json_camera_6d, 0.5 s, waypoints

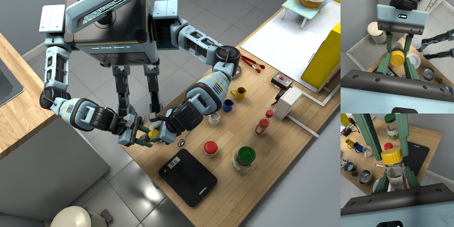R -81 100 960, 78 39 49, -12 86 -49, 43. L -55 78 910, -54 34 77, 23 -82 52, 38. Camera 1877, -8 -49 -87
{"right": {"position": [-0.081, 0.100, 0.960], "rotation": [0.611, -0.322, -0.723, -0.122, 0.864, -0.489], "gripper": 0.043}, "left": {"position": [-0.055, 0.078, 0.910], "rotation": [-0.812, -0.456, -0.365, 0.231, -0.824, 0.518], "gripper": 0.038}}

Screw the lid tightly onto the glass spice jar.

{"right": {"position": [-0.080, 0.099, 0.961], "rotation": [0.614, -0.328, -0.718, -0.116, 0.863, -0.492], "gripper": 0.033}, "left": {"position": [-0.055, 0.078, 0.909], "rotation": [-0.793, -0.515, -0.326, 0.287, -0.787, 0.546], "gripper": 0.028}}
